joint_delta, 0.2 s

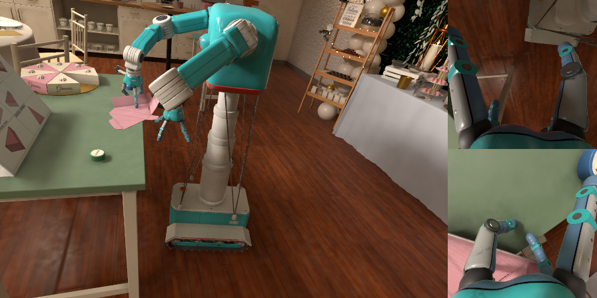R joints 76 13 -87 72 -110 85 56, 456 -39 818, 9 -23 -97, -93 -36 0, 22, tips 0 -18 123, 95 0 109, 0 18 123, -98 0 106. L joints 48 55 -90 133 -136 75 -35, 244 208 775, 4 -4 -100, -64 -77 1, 126, tips 0 72 123, 96 0 109, 0 -73 123, -96 0 109. Torso joints 472. Base. Camera 178 1215 1346, -14 -84 -52, -99 7 15

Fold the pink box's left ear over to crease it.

R500484484480492512504499t500500499i501500499m500500500r520500514 L515490524508530525535499t500500500i501500499m500501500r499500499 B500500500
